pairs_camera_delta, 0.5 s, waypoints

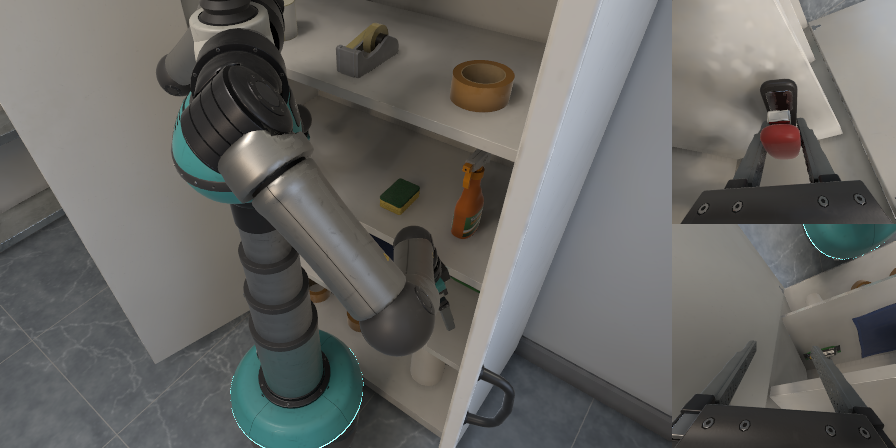R 210 174 994, 33 60 73, -39 -61 69, 80. L -132 -193 1327, -19 21 96, -92 30 -24, 38. Camera 1170, -4 -72 -70

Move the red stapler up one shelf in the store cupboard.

R: position x=+0 y=+0 z=+1 | L: position x=+11 y=-7 z=+41 rotation rx=+0.6 ry=+1.2 rz=+1.4 grip=-6
